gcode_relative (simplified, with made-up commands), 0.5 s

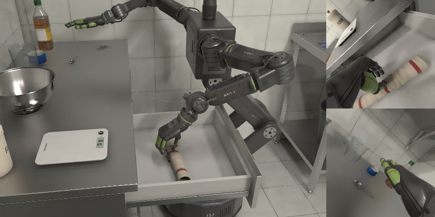R 615 -221 1032, 47 -2 -88, 88 -1 47, 29, tips 56 104 74, 27 143 97, 4 153 102, -18 145 97, -40 123 85. L 260 485 819, -2 1 -100, -100 -6 1, 20, tips 15 -29 124, 21 -64 126, 4 -64 125, -12 -65 121, -28 -67 109. Base. Camera 379 1450 1572, -9 -86 -51, -99 10 -1

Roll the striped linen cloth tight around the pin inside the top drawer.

T1 G91 G1 X0.3 Y0.3 Z-0.1 A0.0 B0.0 C0.0 S29.4
T2 G91 G1 X12.9 Y1.6 Z0.8 A0.0 B0.0 C0.0 S19.3
